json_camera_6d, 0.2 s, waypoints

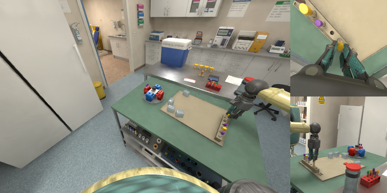R 606 128 674, 1 77 64, 21 -63 75, 19. Base. Head -12 40. Camera 648, -1 -77 -64
{"arm": {"position": [0.606, 0.128, 0.674], "rotation": [-0.978, -0.123, 0.171, 0.210, -0.625, 0.752], "gripper": 0.019}, "base": [0.000, 0.000, 0.000], "head": [-0.201, 0.694]}

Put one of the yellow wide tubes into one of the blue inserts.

{"arm": {"position": [0.603, 0.095, 0.649], "rotation": [-0.978, -0.123, 0.171, 0.210, -0.624, 0.752], "gripper": 0.013}, "base": [0.000, 0.000, 0.000], "head": [-0.199, 0.694]}
